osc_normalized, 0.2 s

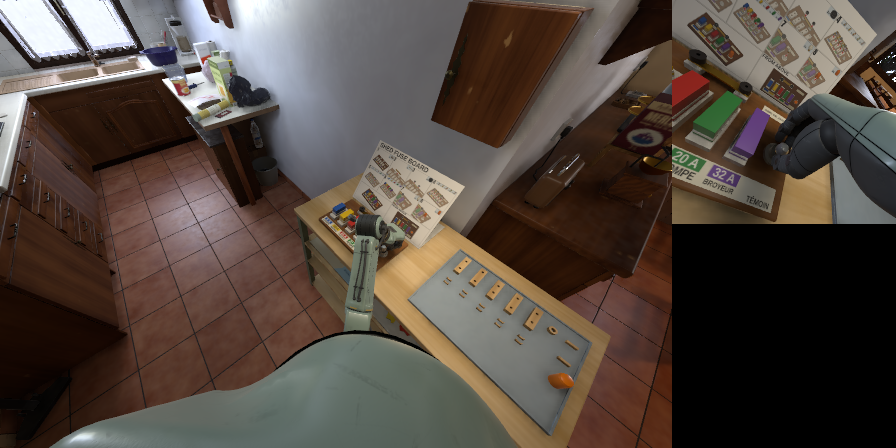R 641 5 883, 0 0 -100, 80 -60 0, 22, tips 19 35 149, 31 77 150, 8 76 150, -14 49 79. Base. Camera 105 26 1614, 62 21 -76, 32 -95 0

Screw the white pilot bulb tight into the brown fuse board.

[0.003, 0.007, 0.000, -0.001, -0.001, 0.377, 0.64, 0.000, 0.000, 0.000, 0.000, 0.000, 0.000, 0.000, 0.000, 0.000, 0.000, 0.000, 0.000, 0.000, 0.000, 0.000]
